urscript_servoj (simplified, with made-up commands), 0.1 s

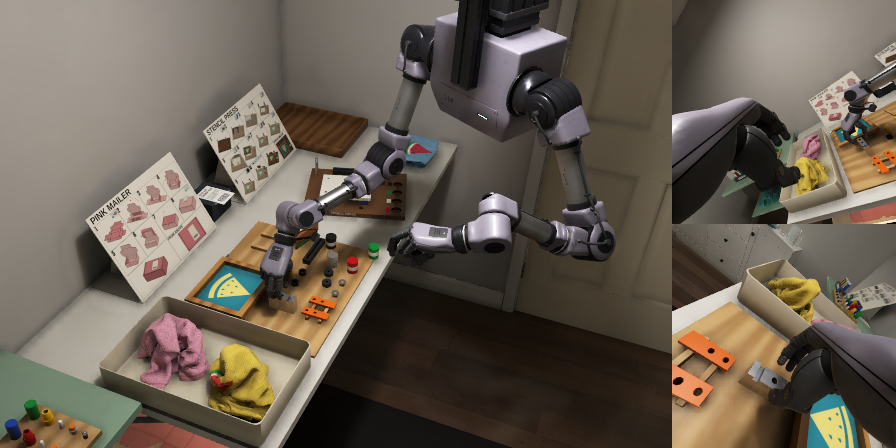R joints 14 0 66 23 -50 -41, 533 -212 79, 0 0 -100, 86 51 0, 36, tips 15 22 124, 23 73 125, 5 72 125, -11 40 66, -27 38 60. L joints -9 30 136 64 -57 -25, 434 181 411, 35 -41 -84, -54 65 -54, 40, tips 15 -19 124, 23 -74 126, 5 -74 125, -11 -40 66, -27 -38 59. Torso joints 763. Base. Camera 1346 1131 1450, -49 -65 -59, -80 59 1
right: servoj([0.2480, -0.0067, 1.1583, 0.3973, -0.8679, -0.7075])
right: rq_move(160)
right: set_thumb([0.015, 0.022, 0.124])
right: set_index([0.023, 0.073, 0.125])
right: set_middle([0.005, 0.072, 0.125])
right: set_ring([-0.011, 0.040, 0.066])
right: set_little([-0.027, 0.038, 0.060])
left: servoj([-0.1490, 0.5303, 2.3805, 1.1105, -0.9910, -0.4442])
left: rq_move(148)
left: set_thumb([0.015, -0.019, 0.124])
left: set_index([0.023, -0.074, 0.126])
left: set_middle([0.005, -0.074, 0.125])
left: set_ring([-0.011, -0.040, 0.066])
left: set_little([-0.027, -0.038, 0.059])
set_torso([0.763])
set_base([0.000, 0.000, 0.0000])

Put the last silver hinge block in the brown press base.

right: servoj([0.2585, -0.0041, 1.1297, 0.4100, -0.8584, -0.7155])
right: set_thumb([0.015, 0.021, 0.124])
right: set_middle([0.005, 0.073, 0.125])
right: set_ring([-0.011, 0.041, 0.066])
right: set_little([-0.027, 0.038, 0.059])
left: rq_move(149)
left: set_thumb([0.015, -0.020, 0.124])
left: set_ring([-0.012, -0.040, 0.066])
set_base([0.000, 0.000, -0.0002])
